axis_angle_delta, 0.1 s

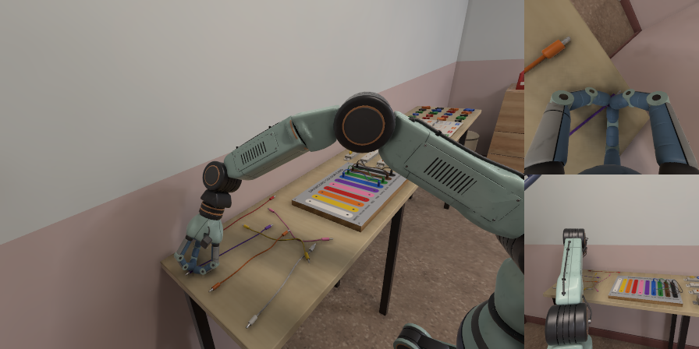R 567 375 5, 5 52 -85, 90 34 26, 3, tips 0 -11 133, 5 3 129, -10 7 133. Base. Camera 53 584 495, 66 -62 -42, -72 -69 -9

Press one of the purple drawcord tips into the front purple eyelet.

position: 0.0 0.0 -0.1; rotation: 0.29 0.94 0.17 0.1; gripper: 0.0; thumb: 0.0 0.4 -0.3; index: 0.0 0.0 0.1; middle: 0.5 -0.5 -0.4
base: 0.0 0.0 0.0
